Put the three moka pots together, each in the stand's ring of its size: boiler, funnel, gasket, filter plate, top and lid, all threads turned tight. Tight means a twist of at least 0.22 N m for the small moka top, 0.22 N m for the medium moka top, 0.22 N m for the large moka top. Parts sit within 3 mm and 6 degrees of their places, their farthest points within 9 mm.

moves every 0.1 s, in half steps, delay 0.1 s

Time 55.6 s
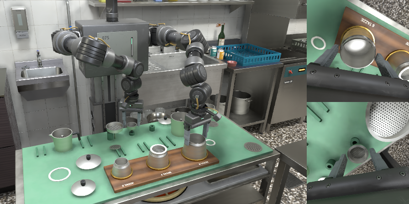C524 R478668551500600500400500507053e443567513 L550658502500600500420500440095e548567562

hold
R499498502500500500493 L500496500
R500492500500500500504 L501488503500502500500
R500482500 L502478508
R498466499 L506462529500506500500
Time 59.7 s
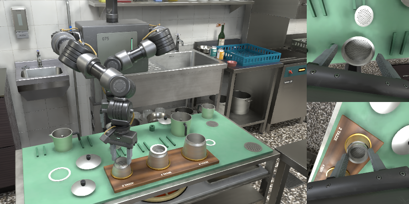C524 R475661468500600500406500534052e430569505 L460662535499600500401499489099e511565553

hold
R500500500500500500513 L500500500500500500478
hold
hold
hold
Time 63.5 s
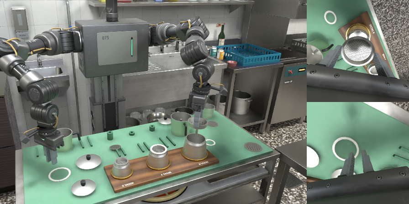C524 R406668473499600500414499551019e362569502 L550635503500600500469500405081e548554564

R501526498499500497500 L498552499
R501526498 L497566498
R499530497 L498572499
R498532499 L498562499
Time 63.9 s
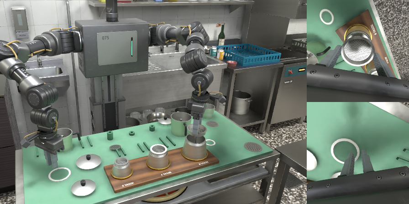C524 R406673472500600500414500551019e362572501 L550647502500600500469500405081e549561563

R500528500500498500500 L500546500
R502520501 L500530500
R500512500 L500518500
R500508500
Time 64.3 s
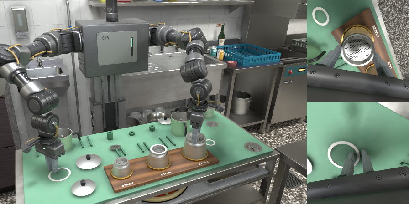C524 R406678472500600500413500550019e363575501 L550654502500600500469500405081e548566562

L499504502
hold
hold
R500500500500500500487 L502502501500500500514
hold
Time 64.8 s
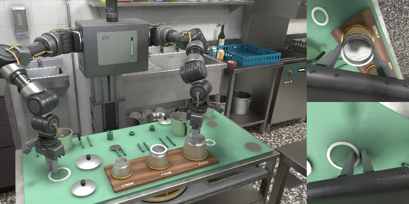C524 R406678472500600500413500550019e363575501 L550654502500600500469500405081e549566562

hold
hold
hold
hold
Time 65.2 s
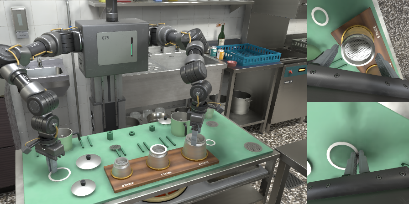C524 R406678472500600500413500550008e363575501 L550655502500600500469500405095e549566562

R500494500500500500497 L499494502500498500500
R500484500 L499488502500494500500
R508464502 L499482506500486500484
R520440502500498500500 L499476513500474500500
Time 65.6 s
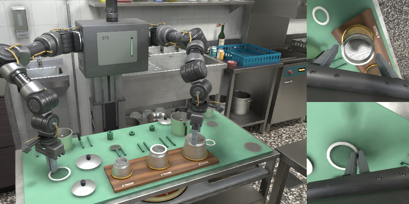C524 R406676472500600500413500550008e363574501 L550653503500600500473500404091e549565563

R544426500 L499476525500466500500
R569424501500496500500e547454491 L500480535500460500500
R591436503500496500500e565458488 L499486541500458500500
R605446504500496500500 L500492544500456500500e546482532
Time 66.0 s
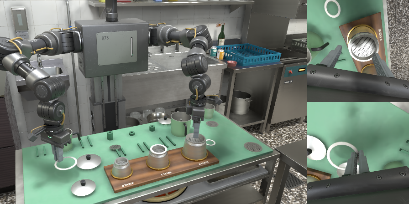C524 R418662472501600500412501548008e370566500 L549649509500600500498500400079e557563567

R612456503500496500500 L498496547500456500500e545480534
R616460504500496500500 L495500551502456501500e543488533
R615464503 L495500551501458503500e540492531
R618468505500496500500 L497502549499458502500e537488531
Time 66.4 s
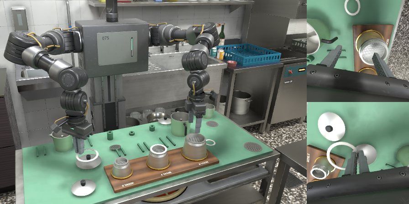C524 R440654473501600500411501546007e389561498 L548649518500600500527500404079e566560573

R618472505500496500500 L499504541500464500500e529488526
R619476503500496500500 L498504531500474500500
R615480503500496500500 L499502518502484501500
R610484502
